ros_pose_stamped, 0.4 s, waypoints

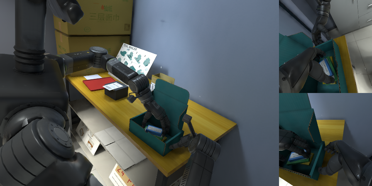R 549 -85 50, -20 65 -73, 97 24 -5, 64, tips 15 8 124, 21 87 125, 4 86 125, -12 87 121, -27 90 109. L 493 25 58, 0 0 -100, -60 80 0, 86, tips 15 3 125, 21 -98 126, 4 -98 126, -12 -98 122, -27 -96 106. Base. Camera 93 -500 549, 45 78 -43, 88 -46 10
right_pose: {position: {x: 0.5487, y: -0.0846, z: 0.0495}, orientation: {x: -0.580, y: -0.728, z: -0.209, w: 0.301}}
right_gripper: {position: 0.0639}
right_thumb: {thumb_x: 0.0149, thumb_y: 0.0076, thumb_z: 0.1243}
right_index: {index_x: 0.0214, index_y: 0.0866, index_z: 0.1255}
right_middle: {middle_x: 0.0044, middle_y: 0.0863, middle_z: 0.1248}
right_ring: {ring_x: -0.0122, ring_y: 0.0869, ring_z: 0.1213}
right_little: {little_x: -0.0274, little_y: 0.0895, little_z: 0.1089}
left_pose: {position: {x: 0.4930, y: 0.0245, z: 0.0580}, orientation: {x: 0.318, y: -0.948, z: 0.001, w: 0.000}}
left_gripper: {position: 0.0864}
left_thumb: {thumb_x: 0.0152, thumb_y: 0.0034, thumb_z: 0.1247}
left_index: {index_x: 0.0209, index_y: -0.0978, index_z: 0.1255}
left_middle: {middle_x: 0.0043, middle_y: -0.0981, middle_z: 0.1256}
left_ring: {ring_x: -0.0124, ring_y: -0.0984, ring_z: 0.1217}
left_little: {little_x: -0.0274, little_y: -0.0962, little_z: 0.1065}
base: {forward: 0.0000, left: 0.0000, turn_left: 0.000}

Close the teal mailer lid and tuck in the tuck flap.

right_pose: {position: {x: 0.5486, y: -0.0847, z: 0.0497}, orientation: {x: -0.580, y: -0.728, z: -0.209, w: 0.301}}
right_gripper: {position: 0.0643}
right_thumb: {thumb_x: 0.0148, thumb_y: 0.0075, thumb_z: 0.1242}
right_index: {index_x: 0.0214, index_y: 0.0867, index_z: 0.1255}
right_middle: {middle_x: 0.0044, middle_y: 0.0865, middle_z: 0.1248}
right_ring: {ring_x: -0.0121, ring_y: 0.0876, ring_z: 0.1212}
left_pose: {position: {x: 0.4933, y: 0.0246, z: 0.1089}, orientation: {x: 0.318, y: -0.948, z: 0.000, w: 0.001}}
left_gripper: {position: 0.0868}
left_thumb: {thumb_x: 0.0153, thumb_y: 0.0034, thumb_z: 0.1247}
left_index: {index_x: 0.0209, index_y: -0.0980, index_z: 0.1255}
left_middle: {middle_x: 0.0044, middle_y: -0.0983, middle_z: 0.1256}
left_ring: {ring_x: -0.0123, ring_y: -0.0990, ring_z: 0.1216}
left_little: {little_x: -0.0274, little_y: -0.0981, little_z: 0.1058}
base: {forward: 0.0001, left: -0.0001, turn_left: 0.000}
